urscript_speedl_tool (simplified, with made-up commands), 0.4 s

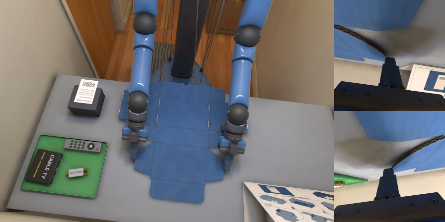R -95 868 193, -9 64 -76, 99 0 -12, 0. L 283 869 151, -8 64 -76, 99 -1 -11, 0. Base. Camera 896, 4 91 41, 100 -5 0

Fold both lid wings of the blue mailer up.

right: speedl(in_tool([-0.072, 0.062, -0.059, 0.00, 0.00, -0.02]), a=5)
right: rq_move(255)
left: speedl(in_tool([-0.075, -0.062, -0.061, 0.00, 0.00, 0.00]), a=5)
left: rq_move(254)
set_base([0.000, 0.000, 0.000])
